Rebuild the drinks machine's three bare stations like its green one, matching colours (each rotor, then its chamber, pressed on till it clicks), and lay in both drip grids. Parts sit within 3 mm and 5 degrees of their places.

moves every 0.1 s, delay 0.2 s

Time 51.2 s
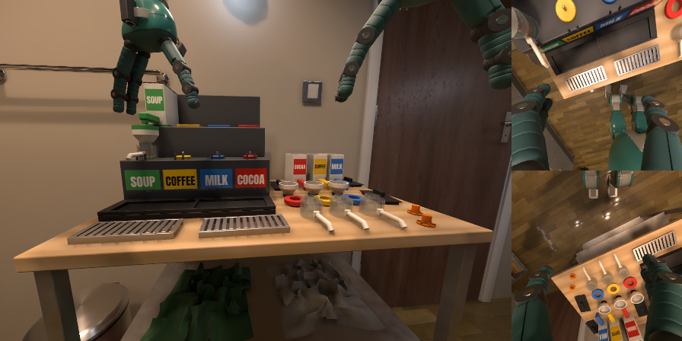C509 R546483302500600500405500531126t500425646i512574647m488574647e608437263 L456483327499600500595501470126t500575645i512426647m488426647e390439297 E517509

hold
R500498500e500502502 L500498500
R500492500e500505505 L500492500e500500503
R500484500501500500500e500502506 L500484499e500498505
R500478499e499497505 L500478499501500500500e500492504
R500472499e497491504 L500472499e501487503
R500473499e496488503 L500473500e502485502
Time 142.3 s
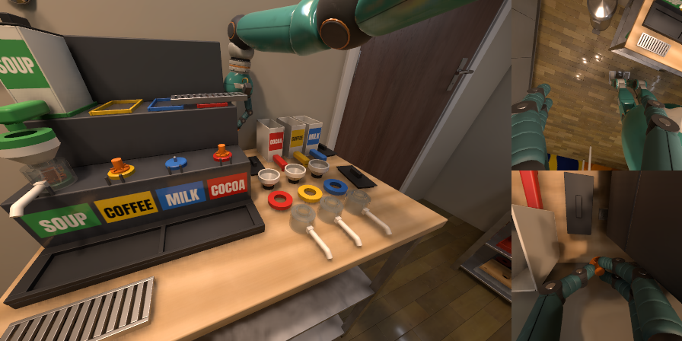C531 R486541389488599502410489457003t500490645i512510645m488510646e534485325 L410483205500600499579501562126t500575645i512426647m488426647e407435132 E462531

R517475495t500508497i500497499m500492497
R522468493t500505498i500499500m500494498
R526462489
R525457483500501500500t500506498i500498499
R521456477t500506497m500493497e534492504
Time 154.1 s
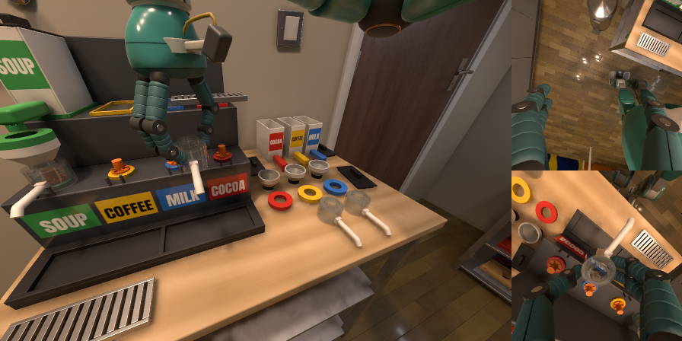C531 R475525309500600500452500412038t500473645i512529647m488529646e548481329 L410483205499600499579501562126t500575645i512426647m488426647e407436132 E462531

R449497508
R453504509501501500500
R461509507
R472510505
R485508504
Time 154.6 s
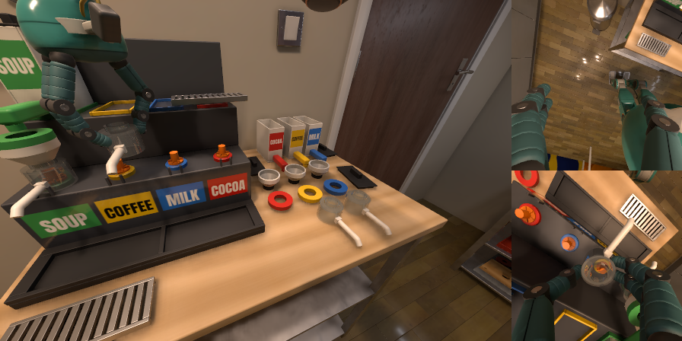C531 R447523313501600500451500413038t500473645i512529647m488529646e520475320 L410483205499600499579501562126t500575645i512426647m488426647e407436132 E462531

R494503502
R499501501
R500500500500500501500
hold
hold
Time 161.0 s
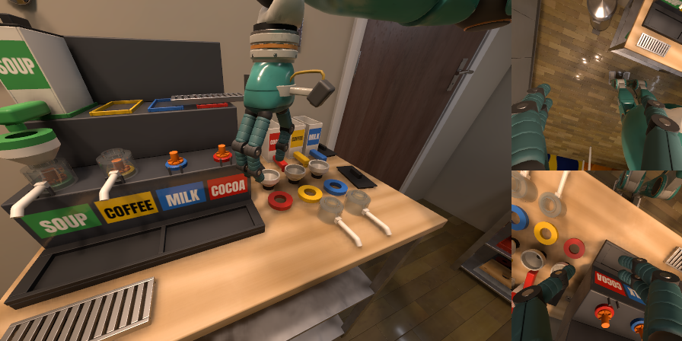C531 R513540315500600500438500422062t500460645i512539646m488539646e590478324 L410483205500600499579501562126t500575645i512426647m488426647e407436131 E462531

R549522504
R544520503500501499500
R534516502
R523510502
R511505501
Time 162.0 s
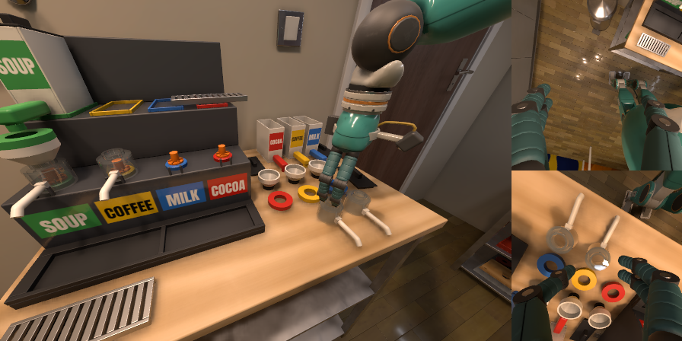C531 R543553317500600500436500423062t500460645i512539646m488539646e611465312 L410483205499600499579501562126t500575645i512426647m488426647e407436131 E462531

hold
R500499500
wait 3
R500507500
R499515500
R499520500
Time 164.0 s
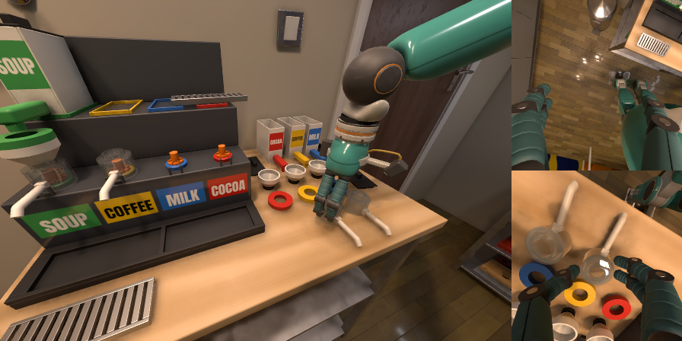C531 R542564317500600500436500423044t500469645i512530647m488530647e609473313 L410483205499600499579501562126t500575645i512426647m488426647e407436131 E462531

Rt500525490i500482494m500482494
Rt500531487i500476492m500477492
hold
Rt500531487i500475492m500475492
hold
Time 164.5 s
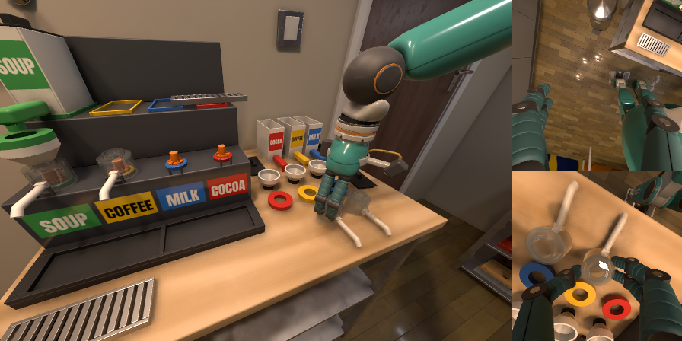C531 R542564317500600500436500423038t500472645i512528646m488528646e609473313 L410483205499600499579501562126t500575645i512426647m488426647e407436132 E462531

hold
R496493501
R490486502
R482480503
R475477504
R468471505
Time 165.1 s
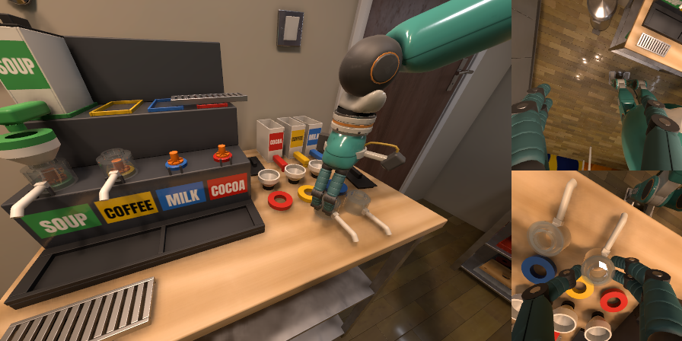C531 R538559318500600500436500423038t500472645i512528646m488528646e607473315 L410483205499600499579501562126t500575645i512426647m488426647e407436131 E462531

R463466505e474503516
R461464503
R461463501
R460464498
R459464498
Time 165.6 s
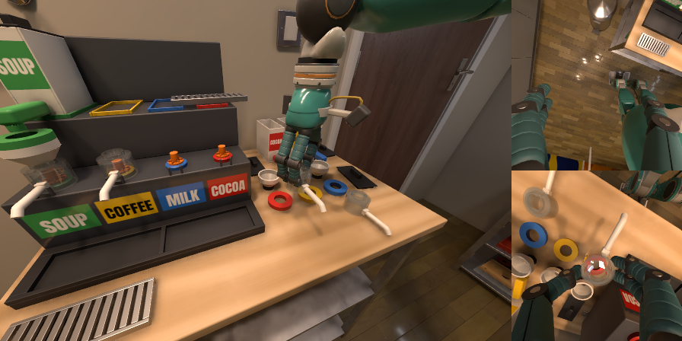C531 R519541319500600500436500423038t500472645i512528646m488528646e593475323 L410483205499600499579501562126t500575645i512426647m488426647e407436132 E462531

R458468498500499500500
R456471500
R454476501
R452480502
R450487503
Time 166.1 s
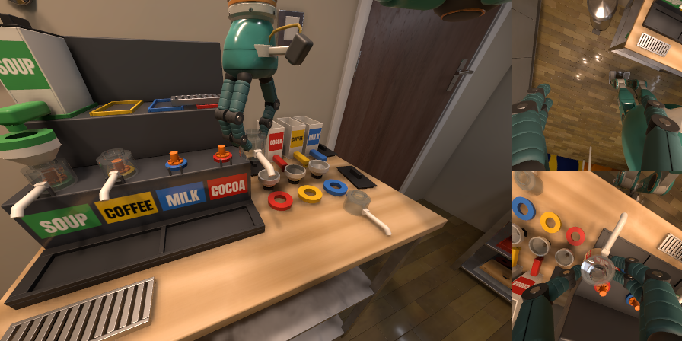C531 R496525319500600500436500423038t500472645i512528646m488528646e569476330 L410483205499600499579501562126t500575645i512426647m488426647e407436132 E462531

R448494504
R451503504
R455509504
R467511503
R479508502
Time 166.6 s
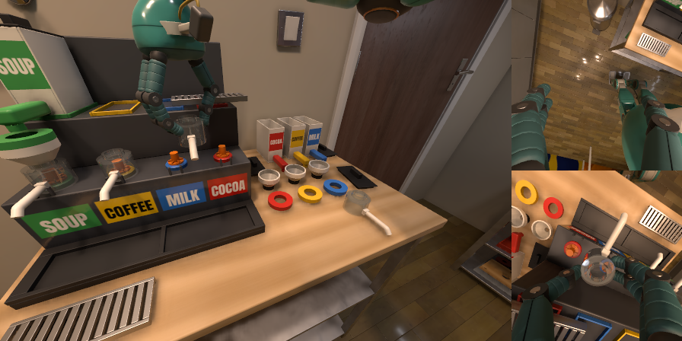C531 R470523321501600500436500423038t500472645i512528646m488528646e542477328 L410483205499600499579501562126t500575645i512426647m488426647e407436132 E462531

R490505502
hold
hold
hold
hold
R501503500
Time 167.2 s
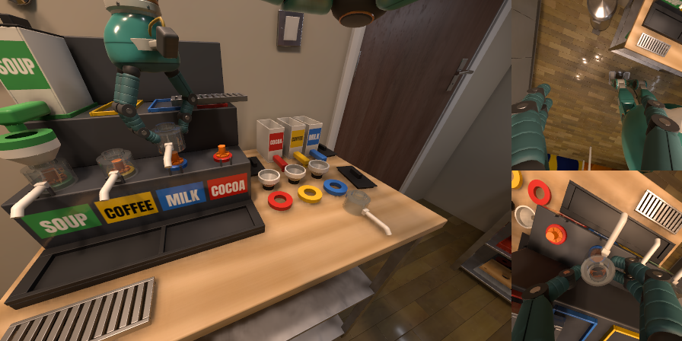C531 R464525322500600500436500423038t500472645i512528646m488528646e537478327 L410483205499600499579501562126t500575645i512426647m488426647e407436131 E462531

R501509499499500500500
R501514499
R501515500
R500513500
R500510500
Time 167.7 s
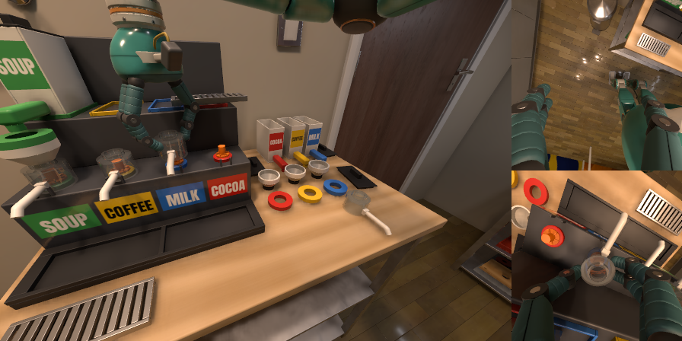C531 R464530322500600499436500423038t500472645i512528646m488528646e538481327 L410483205499600499579501562126t500575645i512426647m488426647e407436132 E462531

R500508500
R500507500
R500506499
R500506499
R500509499
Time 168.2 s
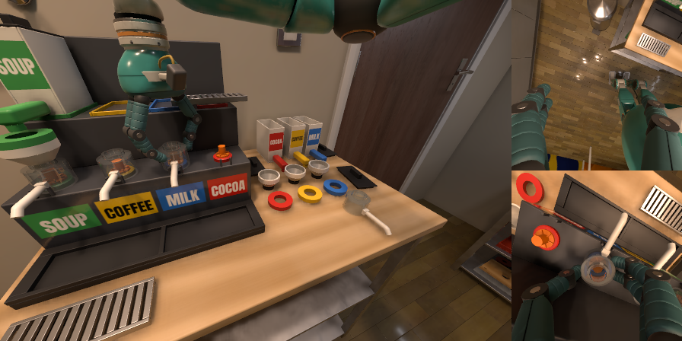C531 R464534322500600499436500423038t500472644i512528646m488528646e538483326 L410483205499600499579501562126t500575645i512426647m488426647e407436131 E462531

R500511500
R501514500
R501516499
R501517499
R501517499
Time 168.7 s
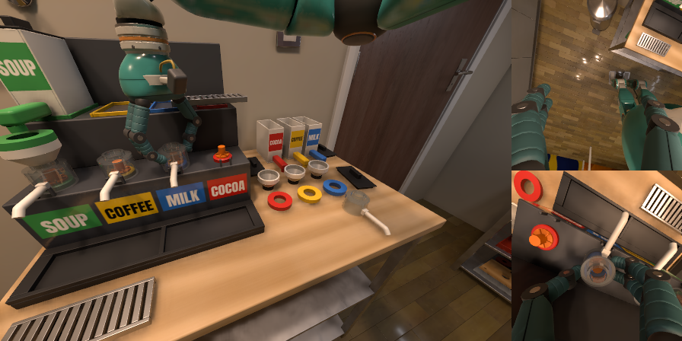C531 R466532320499600500436499423038t500473644i512528646m488528646e540480324 L412480203499600499579501562126t500575645i512426647m488426647e408433130 E462531

hold
R501517500
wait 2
R500504501
R501506500t500524492i500482495m500482495
R501505499t500508498i500493499m500493499
R501502499t500499500i500501500m500501500
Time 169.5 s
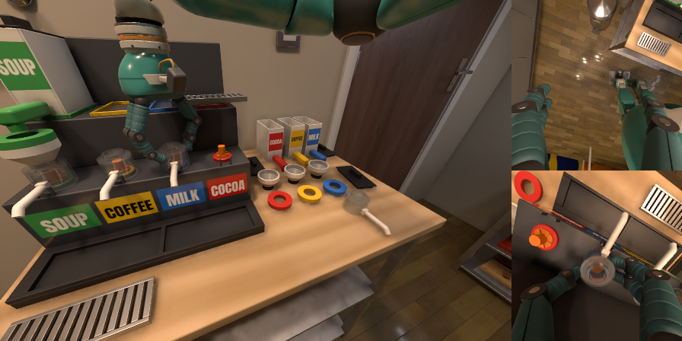C531 R465530324500600499437499423038t500472644i512527646m488527646e539479329 L412479207500600499579501562126t500575645i512426647m488426647e408431134 E462531

R501499500t500498500i500502500m500502500
R501498500t500501500i500500499m500500499
R501498500t500499500i500501500m500501500
Rt500496500i500504500m500504500
Rt500493501i500506501m500506501
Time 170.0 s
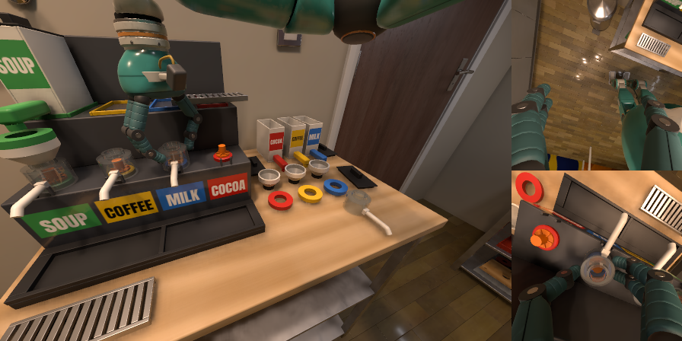C531 R464534322500600499436500423043t500469644i512530646m488530646e538483326 L410483205499600499579501562126t500575645i512426647m488426647e407435131 E462531

R500500500t500495501m500506501
Rm500503501
Ri500501500
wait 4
R500502499
hold
hold
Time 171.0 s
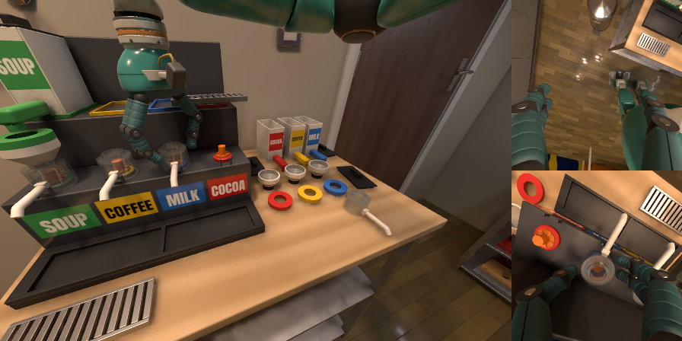C531 R464534322500600499436500423055t500463645i512535646m488536647e538483326 L410483205499600499579501562126t500575645i512426647m488426647e407436131 E462531

hold
R502494499
R504487496500501500500
R511482490500502500500
R521484486500503500500t500496500i500504500m500503500
R535490488500505500500
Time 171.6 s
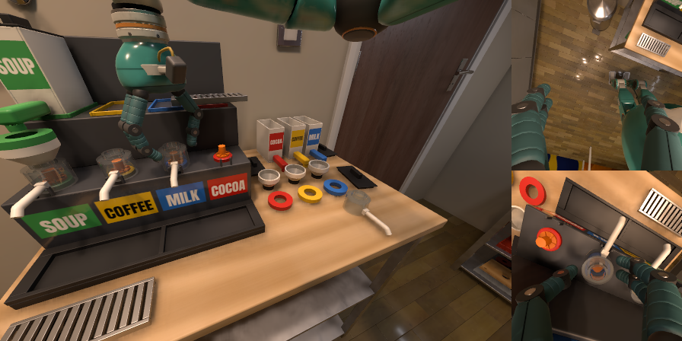C531 R465531321500600499436500423055t500463645i512535646m488536647e539482327 L410483205499600499579501562126t500575645i512426647m488426647e407436131 E462531

R546499493499507500500t500497500i500503500
R551507500499508500500
R552513505499508499500
R551516508500507499500
R551517510500507500500
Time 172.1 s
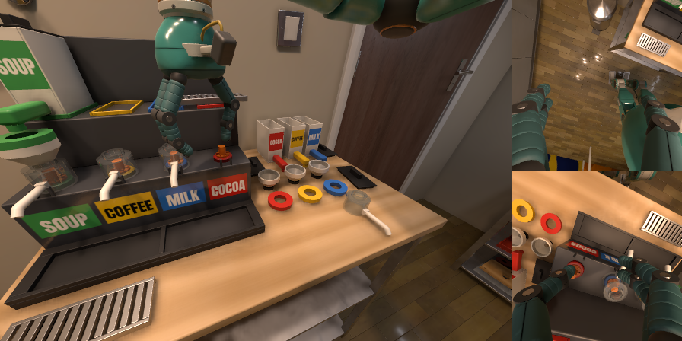C531 R487529316499600499427499431061t500460645i512539646m488538647e563481329 L410483205500600499579501562126t500575645i512426647m488426647e407436131 E462531

R551518511500506500500
R551518511500505500500
R550518511500504499500
R550517510499505499500e547478481
R550517507499506500500
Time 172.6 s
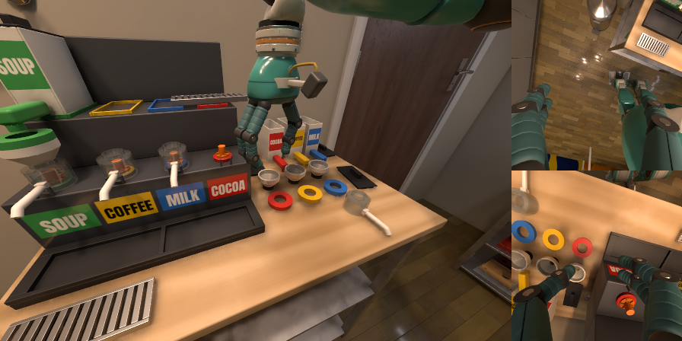C531 R515538322499600500420499440061t500460645i512539646m488539647e592477323 L410483205500600500579501562126t500575645i512426647m488426647e407436131 E462531

R551517504500508500500
R552518501500510500500
R551518500500511500500
R548517498500511500500
R544515497500511499500
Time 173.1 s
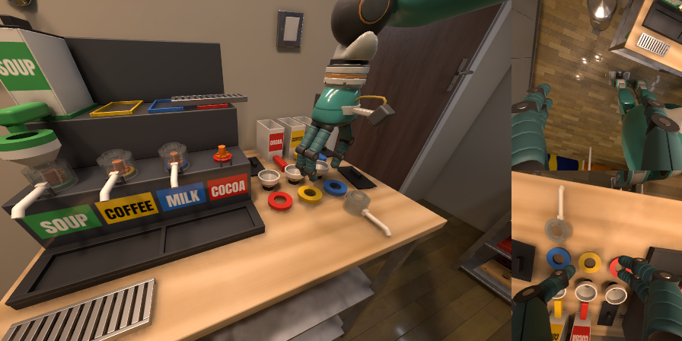C531 R539545319500600499413499451061t500460645i512539646m488539647e609464308 L409482201500600499579501561126t500575645i512426647m488426647e405435127 E462531

R534511497500509499500
R522508497500506500500
R511504499500503500500
hold
hold
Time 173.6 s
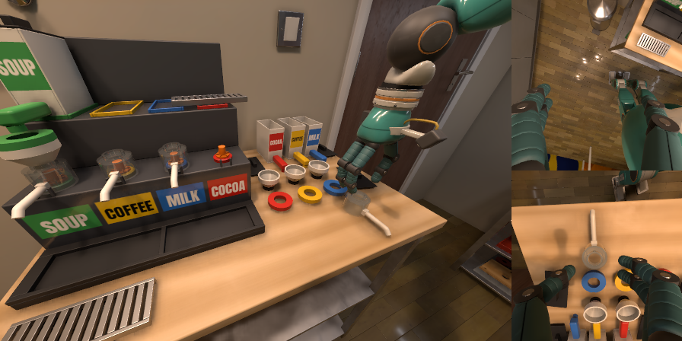C531 R560552318500600500406500467061t500460645i512539646m488539647e616449298 L409482201499600499579501561126t500575645i512426647m488426647e405435127 E462531

hold
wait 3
R500499500
hold
hold
hold
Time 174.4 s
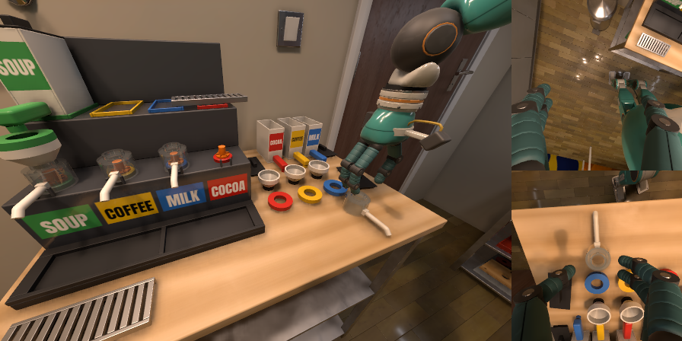C531 R560552318500600500406500467061t500460645i512539646m488539647e616449298 L409482201499600499579501561126t500575645i512426647m488426647e405435127 E462531

R499507500
R499515500
R499519500
R499519500
R500517500
R500514499
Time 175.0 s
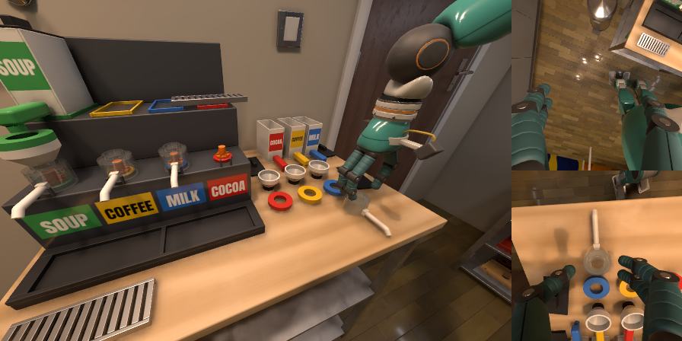C531 R559558318500600499406500467061t500460645i512539646m488539647e616455300 L409482201499600499579501561126t500575645i512426647m488426647e405435127 E462531

R500508500
hold
hold
Rt500504500i500496500m500496500
Rt500512500i500488500m500488500
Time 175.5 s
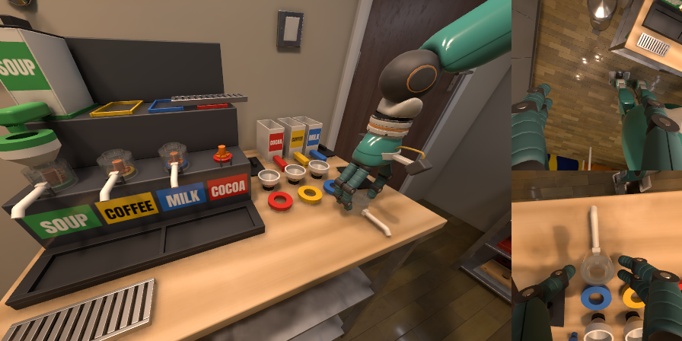C531 R559563318500600499406500467061t500460645i512539646m488539647e616459301 L409482201499600499579501561126t500575645i512426647m488426647e405435127 E462531

Rt500512500i500488500m500488500
Rt500512500i500488500m500488500
Rt500502499i500499499m500498499
Rt500514496i500491498m500490497
Rt500526490i500482494m500481493
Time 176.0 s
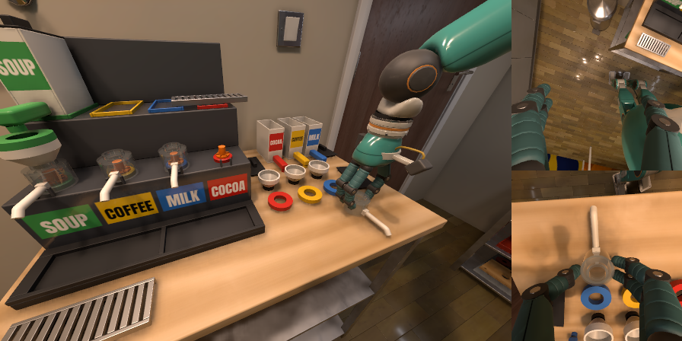C531 R559563318500600499406500467042t500469646i512529647m488529647e616459301 L409482201499600499579501561126t500575645i512426647m488426647e405435127 E462531

Rt500531487i500476493m500475492
Ri500477492
Rt500531487i500475492m500474491
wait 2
R497495501
R492489503
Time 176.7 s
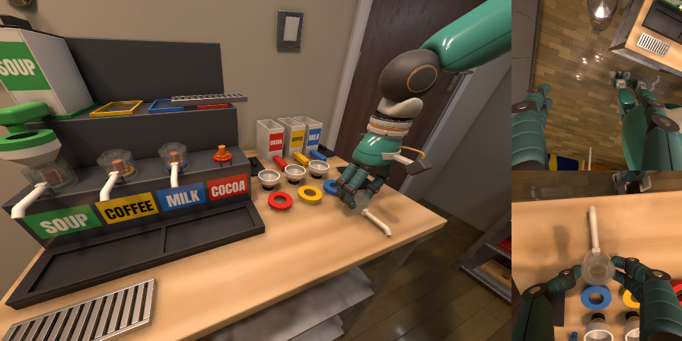C531 R559563318500600500406500467039t500472645i512528646m488528646e616459301 L409482201499600499579501561126t500575645i512426647m488426647e405435127 E462531

R485484506
R478482507
R470478508
R465475508
R461473506500499500500
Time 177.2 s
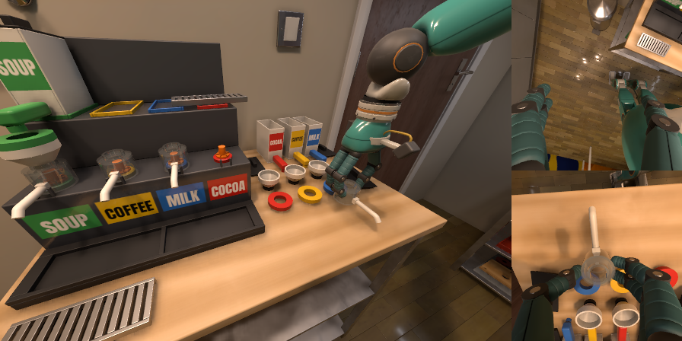C531 R550554321500600500406500467039t500472645i512528646m488528646e613461304 L409482201499600499579501561126t500575645i512426647m488426647e405435128 E462531

R458472504
R457471503e473516520
R457471502
R457472500
R457473500
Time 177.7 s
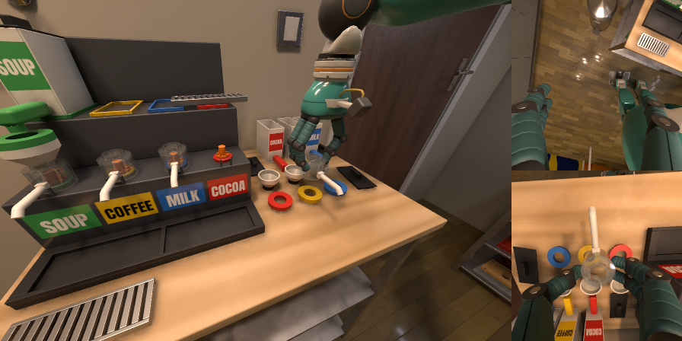C531 R528539323500600499406500466039t500472645i512528646m488528646e601470313 L409482201499600499579501561126t500575645i512426647m488426647e405435128 E462531

R456473500
R455473501
R454476502
R454481502
R456490501
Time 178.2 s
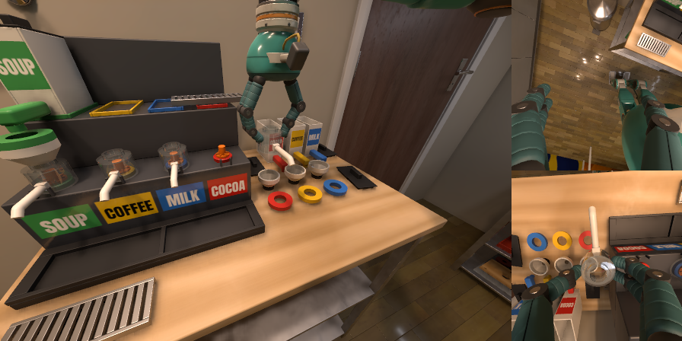C531 R504525324500600499406500466039t500472645i512528646m488528646e578475323 L409482201499600499579501561126t500575645i512426647m488426647e405435127 E462531

R460498501
R470504501
R480506501
R491504501
hold
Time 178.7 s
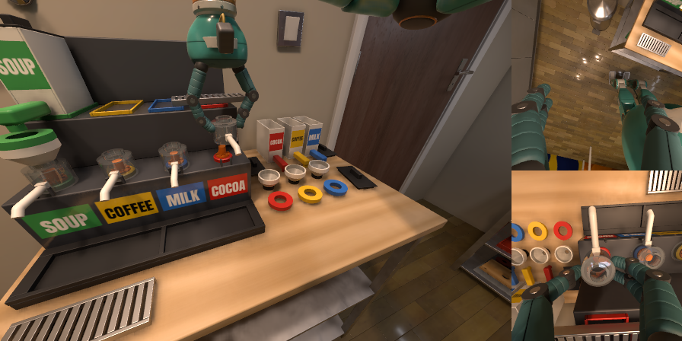C531 R485523325500600499406500466039t500472645i512528646m488528646e559477325 L409482201499600499579501561126t500575645i512426647m488426647e405435127 E462531

R500500500
hold
hold
R500504500500501500500
R501510500499503500500
R501514499499504501500
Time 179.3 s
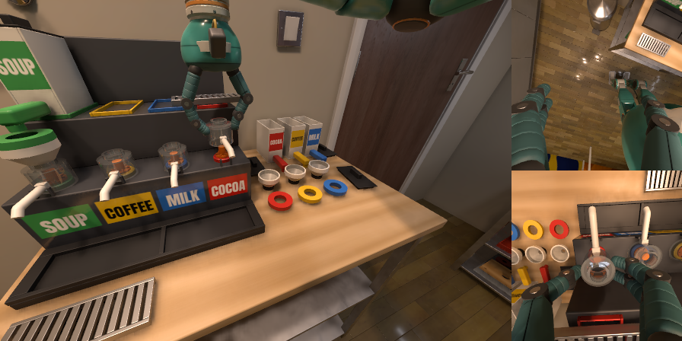C531 R485524325500600500406500467039t500472645i512528646m488528646e558478325 L409482201499600499579501561126t500575645i512426647m488426647e405434127 E462531

R500515500
R500513500
R499510500
R500508500
R500507500
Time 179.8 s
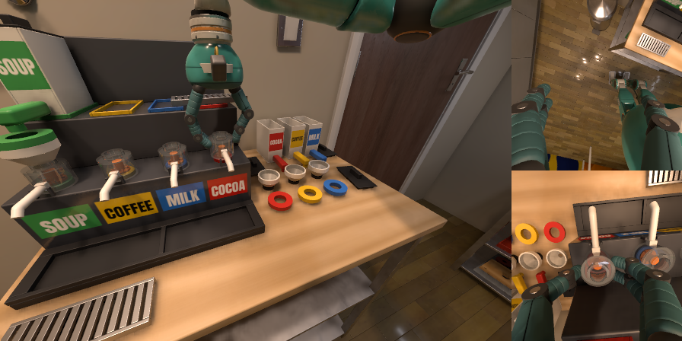C531 R485531325499600499405499470039t500472645i512528646m488528646e559481324 L409482201499600499579501561126t500575645i512426647m488426647e405434127 E462531

R500507500
R500507500
R500509500
R500512500
R500515500
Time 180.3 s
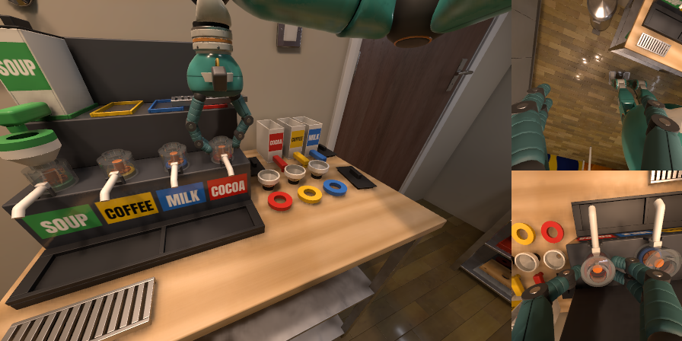C531 R485533325499600499405498470039t500472644i512528646m488528646e559483324 L409482201499600500579501561126t500575645i512426647m488426647e405435128 E462531

R501516500
R500516500
R500517500
hold
R501517500
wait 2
R500504501
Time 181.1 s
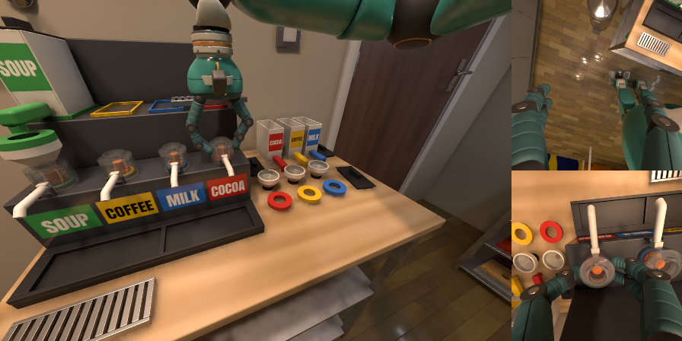C531 R487532328498600500405498470038t500471644i512527645m488527645e562481327 L412480203500600499579501562126t500575645i512426647m488426647e408433130 E462531

R501505500t500524492i500482495m500482495
R500505500t500508498i500494499m500493499
R501501500t500499500i500501500m500501500
R501499500500500499500t500498500i500501500m500501500
R500497500t500499500
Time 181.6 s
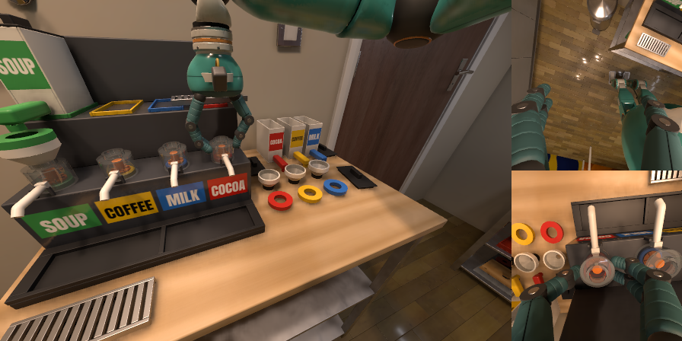C531 R485535329499600499405499470040t500471644i512528646m488528646e560484329 L410483205499600499579501562126t500575645i512426647m488426647e407436132 E462531

Rt500499500i500501500m500501500
Rt500496500i500504500m500504500
Rt500494500i500506500m500506500
Rt500496501i500505501
R500501500m500503501
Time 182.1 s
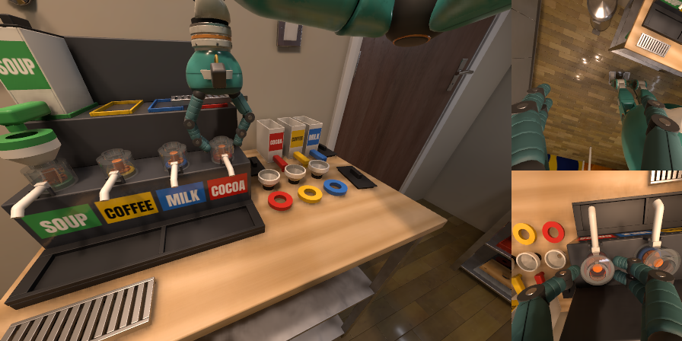C531 R485532325500600499405499470050t500466644i512533646m488533646e559482324 L409481201499600500579501561126t500575645i512426647m488426647e405434127 E462531

hold
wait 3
R501502500
hold
hold
hold
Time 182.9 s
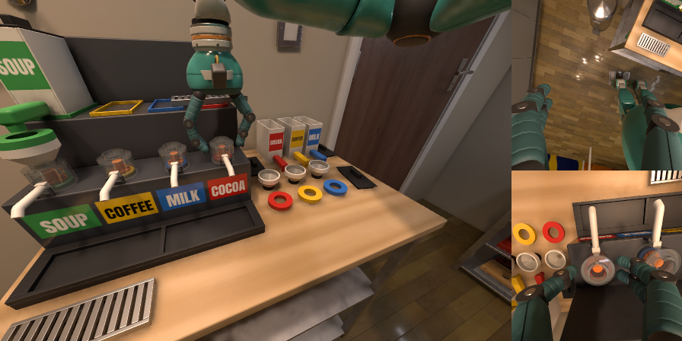C531 R485533325500600499405499470055t500464645i512536647m488536647e559482324 L409482201499600499579501561126t500575645i512426647m488426647e405434127 E462531

R501492500500499500500
R502483501500497500500
R507476505500493500500
R515473509500489500500t500495500i500504500m500504500
R528476515500484500500t500492500i500507500m500507500
R539486521500481500500
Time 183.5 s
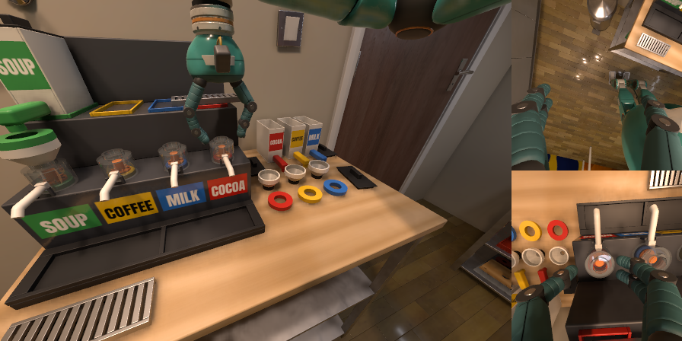C531 R487525326500600499407499463055t500464645i512536647m488536647e562477325 L409482201499600499579501561126t500575645i512426647m488426647e405434127 E462531

R544505524500481499500
R542522523501481499500
R534537518501480500500
R525545514500480500500
R514549508500481500500
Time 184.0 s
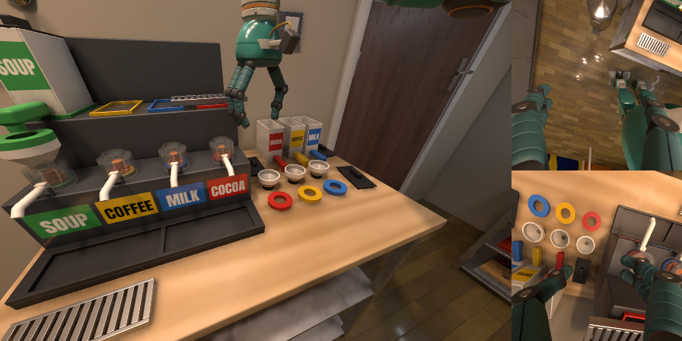C531 R507526337500600500425500434069t500456645i512542647m488542647e581475322 L409482201499600499579501561126t500575645i512426647m488426647e405434127 E462531

R503548504501482500500
R497538501501486500500
R495525499500491500500
R496512499
hold
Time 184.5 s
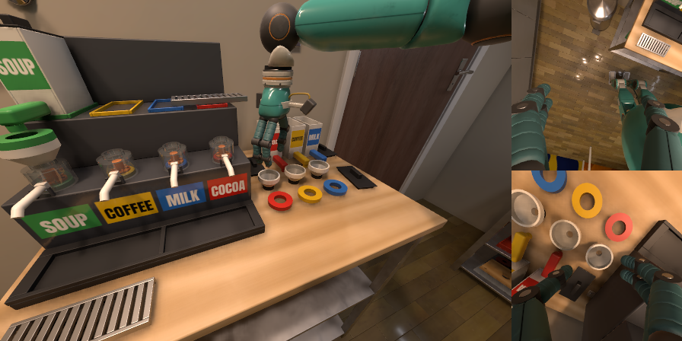C531 R512548340500600500448500414069t500456645i512542647m488543647e583484320 L409482201499600499579501561126t500575645i512426647m488426647e405434127 E462531

R500500500501500500500
hold
hold
hold
hold
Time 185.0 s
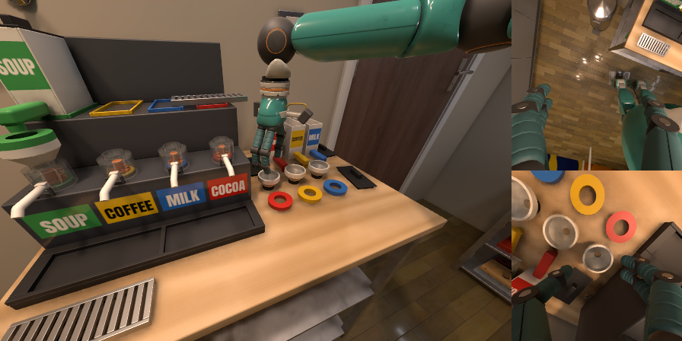C531 R511550340500600500450500413069t500456645i512542647m488543647e582485320 L409482201499600499579501561126t500575645i512426647m488426647e405434127 E462531

R500499500
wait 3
R500507500
R499514500
R499519499
R499519499
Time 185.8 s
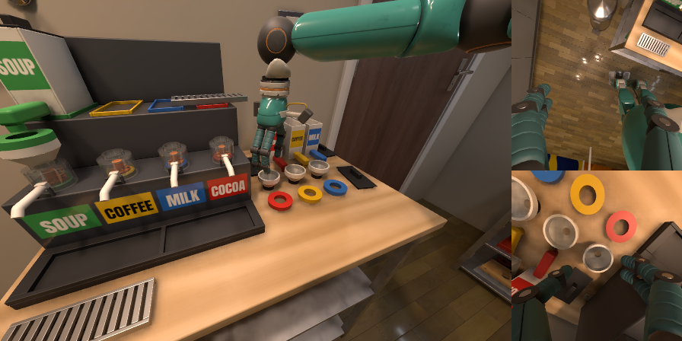C531 R511552340500600500450500413069t500456645i512542647m488543647e582486320 L409482201499600499579501561126t500575645i512426647m488426647e405434127 E462531

R500518499
R500514500
R500508500e498500500
hold
hold
